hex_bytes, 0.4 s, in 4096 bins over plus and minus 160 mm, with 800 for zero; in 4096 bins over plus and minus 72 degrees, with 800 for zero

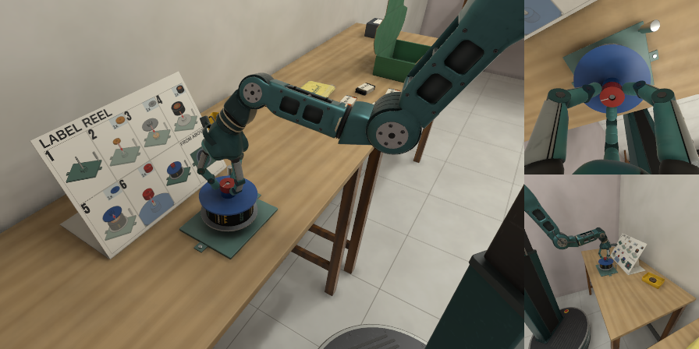R -76 565 684, 0 100 0, 100 0 7, 36, tips 0 -27 153, 24 14 152, -22 13 152. Base. Camera 687, 0 62 79, 100 -1 0

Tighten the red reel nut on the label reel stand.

80880A8027FC7FE2CEADE8007C280182B81D8027D181F7FF800800800
